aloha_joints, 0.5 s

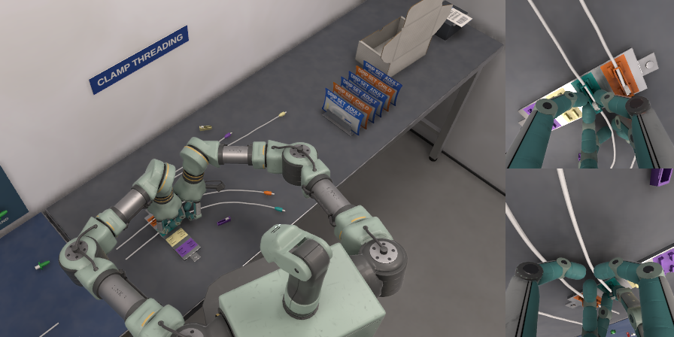R joints 79 6 -89 65 -112 87 78, 551 67 9, -9 29 -95, -68 68 27, 13, tips 0 -14 133, 12 7 133, -13 8 133. L joints 77 27 -83 92 -139 113 44, 525 126 25, -1 2 -100, 95 30 0, 8, tips 0 15 147, 8 -7 146, -8 -7 145. Torso joints 262. Base. Camera -276 265 1368, 53 -27 -81, -44 -90 2
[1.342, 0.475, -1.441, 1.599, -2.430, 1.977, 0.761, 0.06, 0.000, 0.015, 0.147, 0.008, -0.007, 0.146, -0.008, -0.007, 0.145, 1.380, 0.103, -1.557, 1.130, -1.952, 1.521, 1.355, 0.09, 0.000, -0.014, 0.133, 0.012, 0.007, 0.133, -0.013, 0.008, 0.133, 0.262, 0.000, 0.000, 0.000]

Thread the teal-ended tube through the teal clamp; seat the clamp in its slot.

[1.340, 0.475, -1.442, 1.598, -2.430, 1.975, 0.760, 0.08, 0.000, 0.017, 0.147, 0.010, -0.008, 0.146, -0.010, -0.008, 0.145, 1.380, 0.103, -1.557, 1.129, -1.952, 1.521, 1.355, 0.09, 0.000, -0.014, 0.133, 0.012, 0.007, 0.133, -0.012, 0.008, 0.133, 0.262, 0.000, 0.000, 0.000]
